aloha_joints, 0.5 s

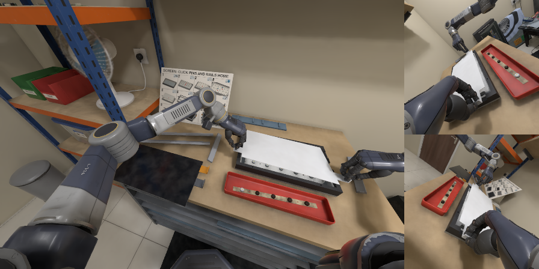R joints 92 81 -74 55 121 -104 -93, 351 -540 72, 8 16 -98, 45 88 18, 0, tips 16 41 124, 26 51 125, 5 53 125, -10 43 56, -22 42 51. L joints -1 87 -79 53 117 -70 -57, 499 -156 93, -3 -12 -99, 25 96 -13, 0, tips 15 -41 123, 26 -52 124, 6 -54 125, -11 -43 56, -22 -42 51. Torso joints 492. Base. Camera 117 -5 512, 73 -2 -68, -3 -100 0
[-0.014, 1.522, -1.382, 0.917, 2.039, -1.218, -0.988, 0.00, 0.015, -0.041, 0.123, 0.026, -0.052, 0.124, 0.006, -0.054, 0.125, -0.011, -0.043, 0.056, -0.022, -0.042, 0.051, 1.598, 1.410, -1.287, 0.958, 2.109, -1.818, -1.617, 0.00, 0.016, 0.041, 0.124, 0.026, 0.051, 0.125, 0.005, 0.053, 0.125, -0.010, 0.043, 0.056, -0.022, 0.042, 0.051, 0.492, 0.000, 0.000, 0.000]

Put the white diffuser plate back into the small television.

[0.011, 1.483, -1.388, 0.961, 2.017, -1.175, -1.002, 0.00, 0.019, -0.071, 0.107, 0.020, -0.039, 0.118, 0.004, -0.034, 0.113, -0.011, -0.044, 0.055, -0.022, -0.042, 0.051, 1.613, 1.393, -1.315, 0.977, 2.102, -1.781, -1.656, 0.00, 0.020, 0.072, 0.107, 0.020, 0.036, 0.118, 0.005, 0.036, 0.115, -0.010, 0.043, 0.056, -0.022, 0.042, 0.051, 0.494, 0.000, 0.000, 0.000]
